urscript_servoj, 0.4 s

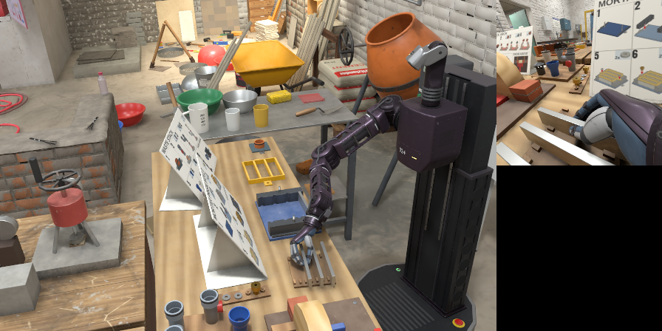R joints 63 9 -81 70 22 -40 112, 627 134 39, 18 70 -69, 97 -25 0, 4, tips 13 31 104, 17 48 105, 4 47 105, -11 45 103, -23 44 92. Torso joints 599. Base. Camera 1219 1140 1031, -34 -81 -48, -91 41 -6
servoj([1.0982, 0.1639, -1.4209, 1.2263, 0.3893, -0.6992, 1.9529])
rq_move(243)
set_thumb([0.013, 0.031, 0.104])
set_index([0.017, 0.048, 0.105])
set_middle([0.004, 0.047, 0.105])
set_ring([-0.011, 0.045, 0.103])
set_little([-0.023, 0.044, 0.092])
set_torso([0.599])
set_base([0.000, 0.000, 0.0000])

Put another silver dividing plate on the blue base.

servoj([1.1828, 0.2086, -1.4250, 1.3481, 0.4634, -0.7951, 1.9596])
rq_move(255)
set_thumb([0.020, 0.072, 0.074])
set_index([0.016, 0.021, 0.090])
set_middle([0.004, 0.035, 0.098])
set_ring([-0.010, 0.038, 0.099])
set_little([-0.022, 0.042, 0.091])
set_torso([0.598])
